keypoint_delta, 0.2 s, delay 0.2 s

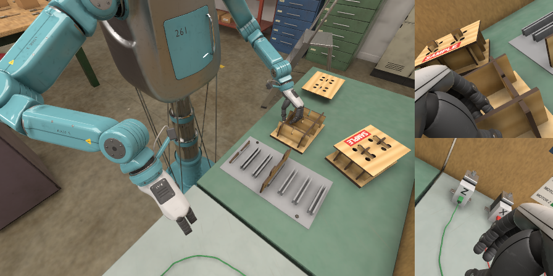R -66 470 186, 12 99 8, 56 0 -83, 23, tips 15 28 124, 21 65 126, 4 66 125. L 352 639 677, -12 96 -24, -78 6 63, 18, tips 15 -30 124, 21 -63 125, 4 -63 125. Base. Camera 1587, -2 74 67, 100 2 0

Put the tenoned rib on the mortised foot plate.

R500500500497500504503500496t500500500i500499500m500500500 L502453504504499496497500502t500500500i500501500m500500500 B500500500
